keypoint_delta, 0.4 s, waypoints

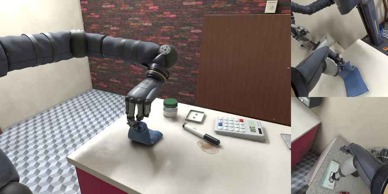R -78 136 50, 0 100 0, 86 0 -51, 96, tips 15 -12 123, 21 106 124, 4 106 125, -13 107 122, -28 104 102. L -37 305 492, -12 98 -17, 59 21 78, 2, tips 15 -34 124, 26 -50 125, 6 -50 127, -10 -40 59, -21 -40 54. Camera 376, -1 41 91, 100 2 0

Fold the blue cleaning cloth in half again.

R500500500 L523526528495499497500501504t505462481i492517491m497520487r499499498l500499498
